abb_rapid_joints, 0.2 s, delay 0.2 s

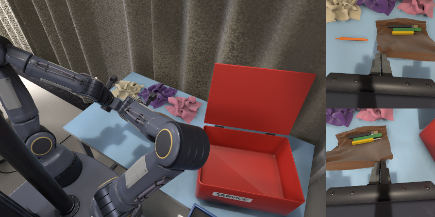R joints 22 19 65 128 -69 56 83, 394 -99 174, 51 -1 -86, -2 -100 0, 2. L joints -8 12 31 127 -61 46 77, 395 81 175, 51 -1 -86, -2 -100 0, 2. Torso joints 515. Base. Camera -66 -451 868, 59 38 -72, 54 -84 0
T_ROB_R: MoveAbsJ [22.4,18.6,64.9,127.9,-69.3,55.9,83.1], vmax, fine, tool0;
T_ROB_R: g_MoveTo 1.8;
T_ROB_L: MoveAbsJ [-7.8,12.4,31.5,126.7,-61.0,45.8,77.0], vmax, fine, tool0;
T_ROB_L: g_MoveTo 1.9;
Set_torso [515.5];
Set_base [0.0,0.0,0.0];

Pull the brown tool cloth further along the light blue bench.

T_ROB_R: MoveAbsJ [22.6,22.9,65.5,131.5,-64.6,57.4,84.0], vmax, fine, tool0;
T_ROB_R: g_MoveTo 0.0;
T_ROB_L: MoveAbsJ [-4.5,15.2,34.8,130.4,-54.8,46.1,75.7], vmax, fine, tool0;
T_ROB_L: g_MoveTo 0.0;
Set_base [0.1,0.0,0.0];
